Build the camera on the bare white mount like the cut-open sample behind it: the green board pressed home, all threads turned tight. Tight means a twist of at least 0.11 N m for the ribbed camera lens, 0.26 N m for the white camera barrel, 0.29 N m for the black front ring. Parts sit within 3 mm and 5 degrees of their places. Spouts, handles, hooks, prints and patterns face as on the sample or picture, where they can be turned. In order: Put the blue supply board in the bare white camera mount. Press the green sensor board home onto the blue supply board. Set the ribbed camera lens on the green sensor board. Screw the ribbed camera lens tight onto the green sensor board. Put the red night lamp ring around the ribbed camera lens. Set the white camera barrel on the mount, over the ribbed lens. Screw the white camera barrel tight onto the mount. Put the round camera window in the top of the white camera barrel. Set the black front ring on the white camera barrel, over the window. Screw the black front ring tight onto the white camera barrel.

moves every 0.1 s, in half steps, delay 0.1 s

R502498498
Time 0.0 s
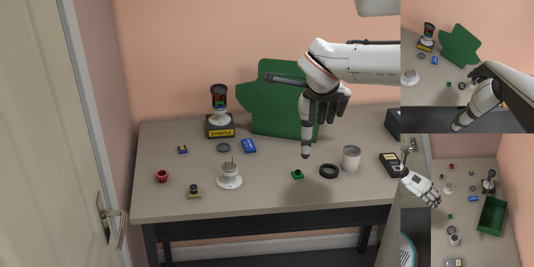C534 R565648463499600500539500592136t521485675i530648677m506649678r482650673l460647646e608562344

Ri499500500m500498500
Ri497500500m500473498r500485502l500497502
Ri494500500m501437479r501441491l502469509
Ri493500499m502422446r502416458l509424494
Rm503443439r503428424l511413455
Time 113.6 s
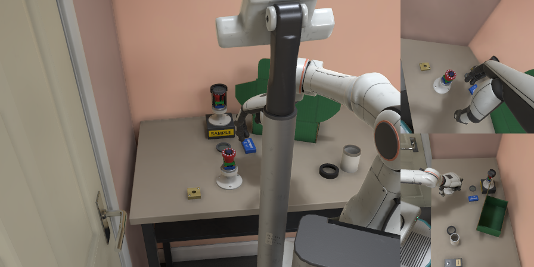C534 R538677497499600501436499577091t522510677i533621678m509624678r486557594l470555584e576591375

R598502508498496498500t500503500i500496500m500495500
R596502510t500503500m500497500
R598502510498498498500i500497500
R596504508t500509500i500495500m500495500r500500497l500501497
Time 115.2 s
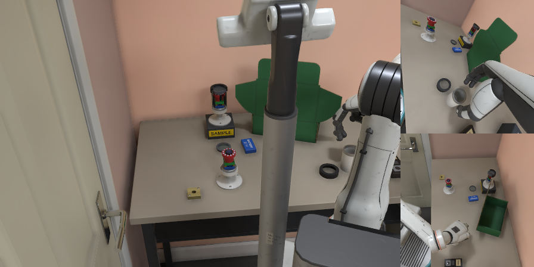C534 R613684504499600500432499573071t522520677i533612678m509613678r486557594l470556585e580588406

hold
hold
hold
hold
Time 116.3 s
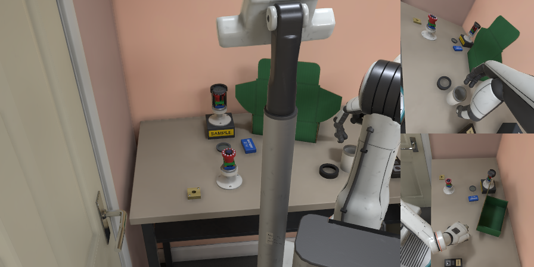C534 R613686504500600500431500572071t522520677i533612678m509613678r486557594l470556585e581589407

R490514495
R486520495
R484526495
R488526497
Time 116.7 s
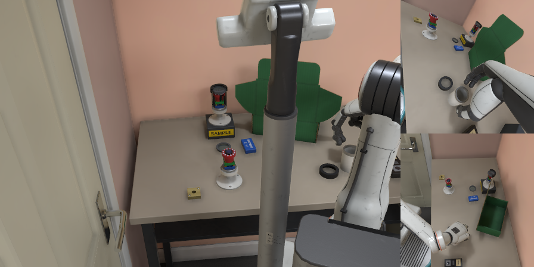C534 R611689503500600500431500572071t522520677i533612678m509613678r486557594l470556585e581589407

R494526498
R500520498
R500516498
R500508498
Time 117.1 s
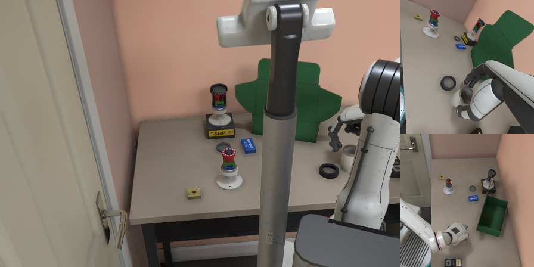C534 R610694503500600500431500572071t522520677i533612678m509613678r486557594l470556585e581589408

hold
hold
Rt500503500i500497500m500497500
Rt500506500i500495500m500495500
hold
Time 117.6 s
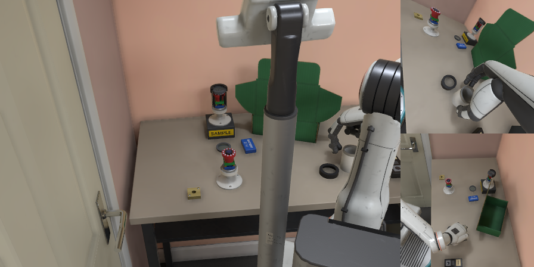C534 R610695503500600500431500572070t522520677i533612678m509612678r486557594l470556585e581589408

Rt500504500i500495500m500495500
Rt500504500i500495500m500495500
Ri500495500m500495500
Rt500504500i500495500m500495500
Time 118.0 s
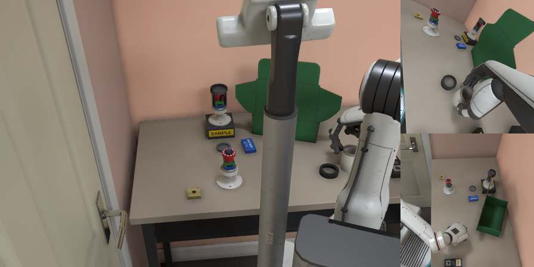C534 R610695503500600500431500572058t522526677i533605678m509606678r486557594l470556585e581589408

Rt500504500i500495500m500495500
Rt500504500i500495500m500495500
Rt499499500i500495500m501500500
Ri500495500
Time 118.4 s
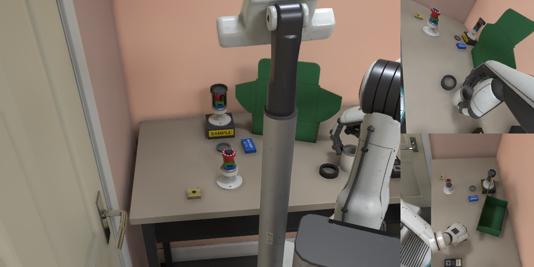C534 R610695503500600500431500572049t522530677i533599678m509600678r486557594l470556585e581589408

Rt500506499i500499499m500498499r500500499l500500499
Rt501514498i500498499m499494499r500500496l501500496
Rt502519497i499496499m499492498
Rt501515497i499493499r500500496l501501496
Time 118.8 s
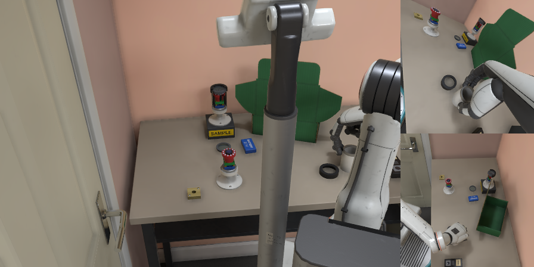C534 R610695503500600500431500572047t521530677i534598678m509600678r486557593l470556583e581589408

Rt501515497i499492498m500491497r500500496l501501496
Rr500500496
Rr500501496l501501497
Ri499493499m500492498r500501496l500501497
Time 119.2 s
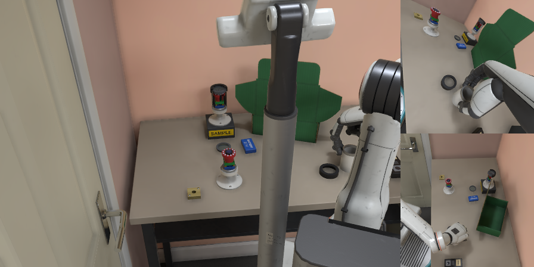C534 R610695503500600500431500572046t522532676i533598678m509600678r486557587l470557578e581589408

Rt501518497i499492499m500491498r499501496l500501497
R500488498t501522495i499490498m500489497r499501496l500501497
R500478498500498500500i499489497l500501497
R498462498500494500500t502523495i499488497m500487496r500502498
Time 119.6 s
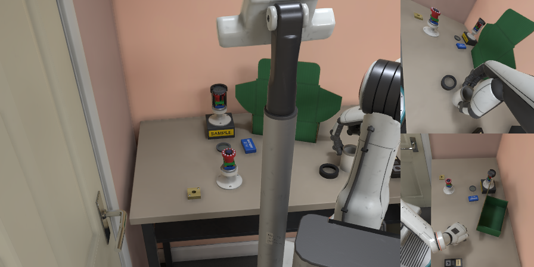C534 R610695503500600500431500572045t522532677i534598678m509600678r486558583l470558575e581589408

R494448498500490500500r500502498l500501499
R480430499500482500500
R466418496498474500500r499502499
R450416495498466500500
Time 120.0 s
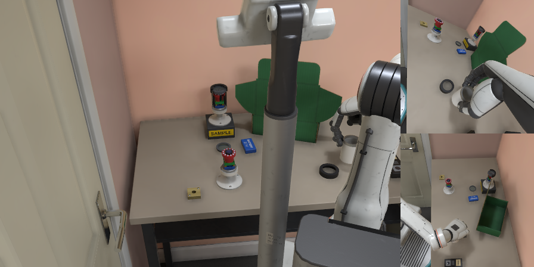C534 R608684503500600501425499566045t522532677i534597678m509599678r486560580l469559572e579588406

R434422492498462500500
R420432491498458502500
R412442491498454502500
R408454490498452502500
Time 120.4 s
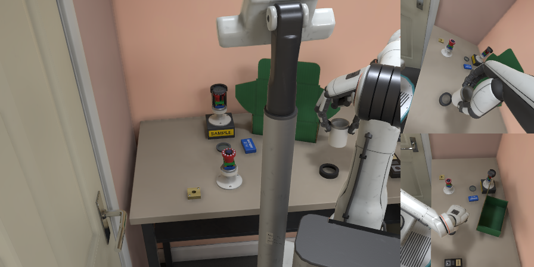C534 R594667502501600501410501543045t522532677i534597678m509599678r485561580l469559572e577588403

R403460488498450502500
R399468488498448504500
R396474490498448504500
R394482490498448504500
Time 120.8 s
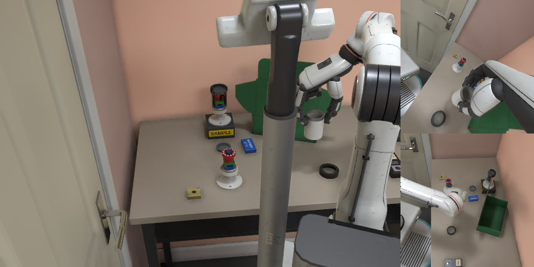C534 R574658499501600501400501507045t522532677i534597678m509599678r485561580l469559572e576588405

R393486488498448502500
R393492488498450502500
R393496486498452504500
R395502486498454504500
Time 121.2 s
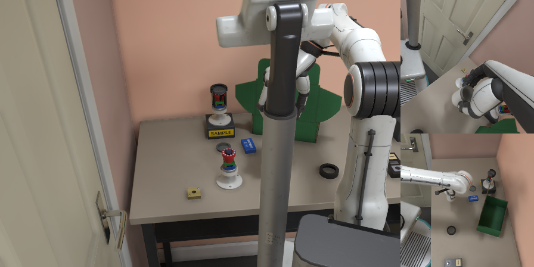C534 R552655497502600501405502469045t522532677i534597678m509599678r485561580l469559572e574589410

R395506486498456502500
R397510488498462502500
R399516488498466504500
R417522489500474504500
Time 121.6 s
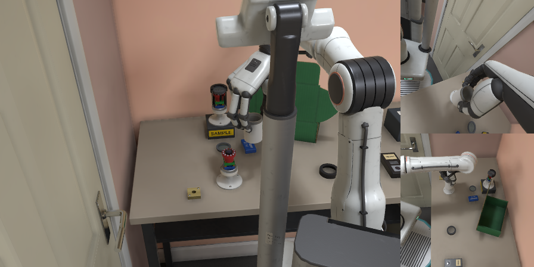C534 R529656495502600500420501440045t522532677i534597678m509599678r485561580l469559573e570590419

R432528490500480504500
R458528491500488504500
R482524495500494502500
R496512498
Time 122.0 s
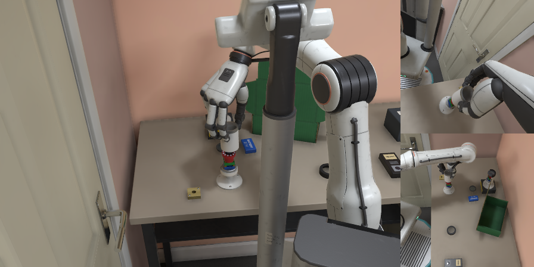C534 R514662493501600500431500428045t522532677i534597678m509599678r485561580l469559573e565592424

R500504498
hold
hold
hold
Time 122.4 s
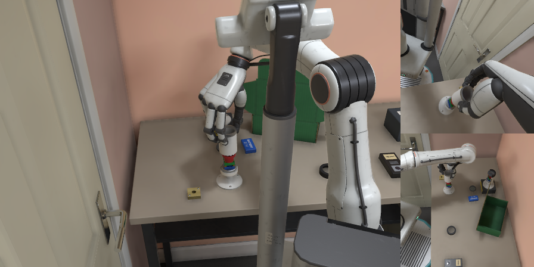C534 R513664493501600500431500427045t522532677i534597678m509599678r485561580l469559573e564592425

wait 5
R502498498
hold
hold
R502500498
R504504500
R504508500
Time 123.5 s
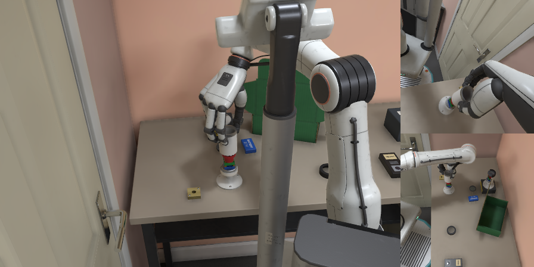C534 R513664493500600500431500428045t522532677i534597678m509599678r485561580l469559573e564592425

R502510500
R500508498
R500506498
R500506498
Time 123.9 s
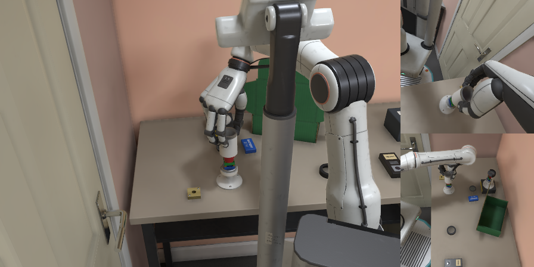C534 R513667494500600500431500428045t522532677i534597678m509599678r485561580l469559573e564593425

R502506498
R502508498
R502508498
R502510498
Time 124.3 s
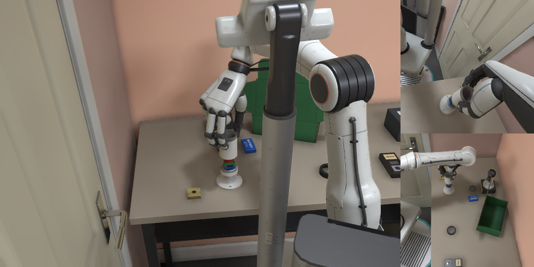C534 R513669494500600500431500428045t522532677i534597678m509599678r485561580l469559573e564593425

R502510498
R502510498
R500508498
R500508498
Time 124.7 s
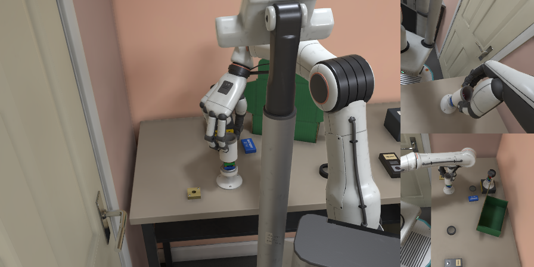C534 R513671494501600500431500428045t522532677i534597678m509599678r485561580l469559573e564593426

R500510498
R502510498
R502510498
R502508498
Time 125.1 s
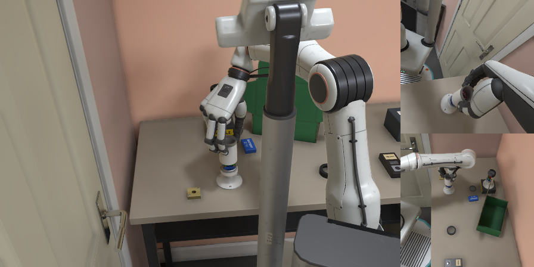C534 R513674494500600500431500428045t522532677i534597678m509599678r485561580l469559573e564593426

R502508498
R502510498
R502510498
R502510498
